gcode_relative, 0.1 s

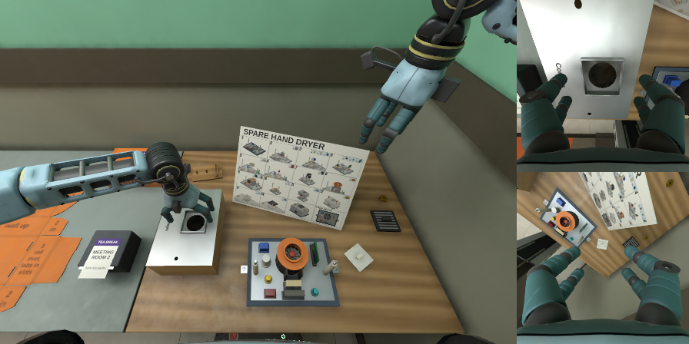R 444 -239 1267, 0 0 -100, 70 -71 0, 58, tips 18 -38 130, 19 37 131, -19 37 131, -19 -37 131. L 412 199 989, -1 1 -100, 1 -100 -1, 97, tips 19 57 131, 19 -56 131, -19 -56 131, -19 57 131. Base. Camera 131 0 1527, 63 0 -78, 1 -100 0

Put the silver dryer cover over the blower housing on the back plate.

T1 G91 G1 X0.0 Y0.0 Z0.0 A0.0 B0.0 C0.0 S58.7
T2 G91 G1 X-0.8 Y0.4 Z-3.1 A0.0 B0.0 C0.0 S96.7
